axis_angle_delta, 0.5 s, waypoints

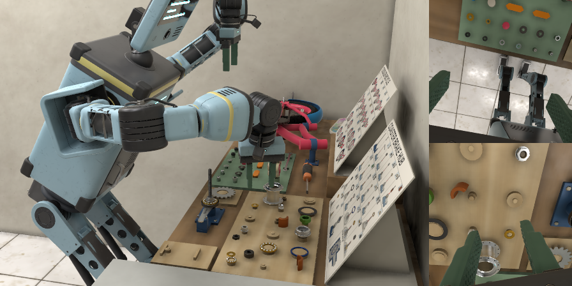R 530 -210 123, -3 16 -99, -95 -31 -2, 45. L 354 213 354, 0 0 -100, 0 -100 0, 110. Base. Camera 715 -1389 627, -24 92 -32, 97 25 -1

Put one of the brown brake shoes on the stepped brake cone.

right position: 6.4 -0.8 -4.7; rotation: -0.51 -0.16 0.85 18.1
left position: 0.0 0.0 0.0; rotation: -0.92 0.40 0.02 0.1
base: 0.0 0.0 0.0
